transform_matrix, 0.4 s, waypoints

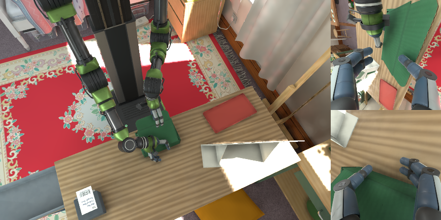R 648 -8 910, 40 44 -81, 31 -89 -33, 59, tips 0 -39 145, 12 38 147, -12 38 146. L 514 13 1048, 60 -6 -80, -80 -4 -60, 56, tips 0 36 145, 12 -36 147, -12 -36 147. Base. Camera 961 -149 2198, -38 18 -91, 40 92 1
right matrix: 0.864 0.312 0.395 0.648 0.120 -0.890 0.439 -0.008 0.489 -0.332 -0.807 0.910; gripper: 0.059; thumb: 0.000 -0.039 0.145; index: 0.012 0.038 0.147; middle: -0.012 0.038 0.146
left matrix: -0.003 -0.802 0.597 0.514 -0.998 -0.040 -0.058 0.013 0.071 -0.596 -0.800 1.048; gripper: 0.056; thumb: 0.000 0.036 0.145; index: 0.012 -0.036 0.147; middle: -0.012 -0.036 0.147
base: 0.000 0.000 0.000

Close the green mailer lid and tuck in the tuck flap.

right matrix: 0.864 0.312 0.395 0.649 0.120 -0.890 0.440 -0.008 0.489 -0.332 -0.807 0.909; gripper: 0.060; index: 0.012 0.039 0.147
left matrix: -0.004 -0.846 0.534 0.515 -0.997 -0.034 -0.062 0.013 0.071 -0.533 -0.843 1.021; gripper: 0.054; thumb: 0.000 0.037 0.145; index: 0.012 -0.035 0.147; middle: -0.012 -0.035 0.147
